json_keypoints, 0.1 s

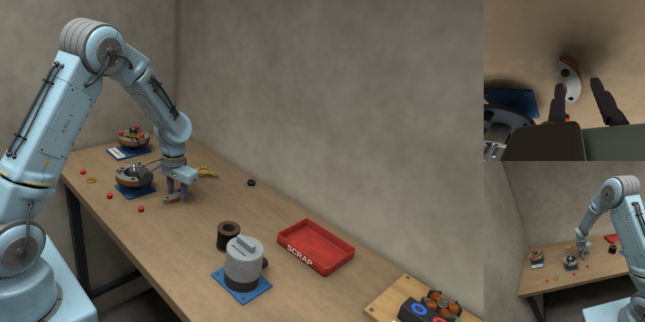R 503 106 27, 0 0 -100, 27 -96 0, 37. Camera -22 -714 633, 62 64 -46, 75 -66 9
{"arm": {"points": [503.3, 105.5, 146.7, 495.3, 133.1, 26.8, 510.6, 78.6, 26.6]}}

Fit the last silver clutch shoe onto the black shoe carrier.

{"arm": {"points": [502.8, 104.1, 138.7, 494.9, 131.8, 18.8, 510.1, 77.2, 18.6]}}
